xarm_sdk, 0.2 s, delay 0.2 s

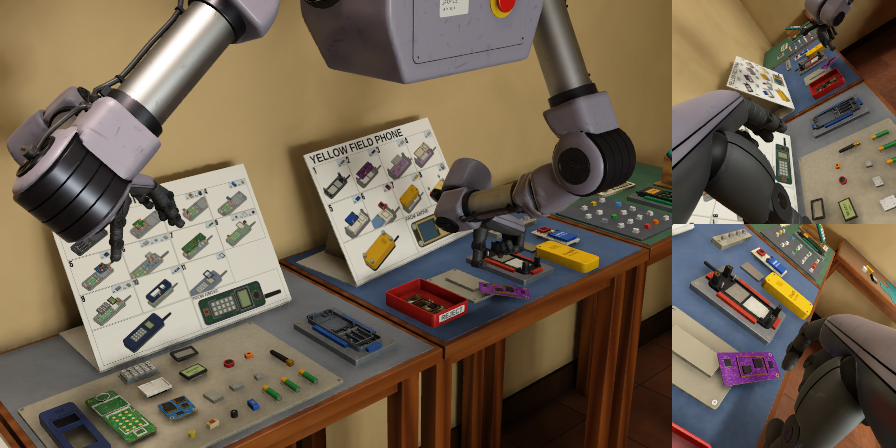R 174 -369 98, 0 1 -100, 2 -100 -1, 31, tips 15 15 109, 24 78 110, 5 44 74, -11 40 66, -27 37 59. L 320 281 294, 0 -17 -99, -18 97 -17, 96, tips 15 12 123, 26 -105 124, 5 -106 125, -16 -106 122, -40 -102 103. Base. Camera -796 791 767, 73 -58 -36, -63 -78 -3
right.set_servo_cartesian([174.0, -368.5, 97.6, -179.7, 0.0, 1.3])
right.set_gripper_position(271)
right.move_thumb(15.3, 15.1, 108.6)
right.move_index(23.7, 77.7, 110.0)
right.move_middle(5.0, 43.7, 74.2)
right.move_ring(-11.3, 39.9, 66.1)
right.move_little(-27.0, 37.5, 59.3)
left.set_servo_cartesian([320.3, 281.3, 293.7, -170.2, -1.9, -170.0])
left.set_gripper_position(850)
left.move_thumb(15.0, 12.0, 123.1)
left.move_index(25.9, -105.5, 124.4)
left.move_middle(5.0, -106.2, 125.3)
left.move_ring(-16.1, -106.3, 121.7)
left.move_little(-39.7, -102.1, 103.2)
base.move(0.0, 0.0, 0.0)

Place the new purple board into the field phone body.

right.set_servo_cartesian([175.8, -387.3, 89.4, -180.3, -1.8, 46.8])
right.set_gripper_position(272)
right.move_thumb(15.4, 15.5, 108.6)
right.move_index(23.5, 77.6, 110.0)
right.move_middle(5.0, 43.7, 73.5)
right.move_ring(-11.3, 39.9, 66.2)
right.move_little(-27.3, 37.5, 58.5)
left.set_servo_cartesian([319.7, 280.9, 293.4, -170.2, -1.9, -170.0])
base.move(0.0, 0.1, 0.0)
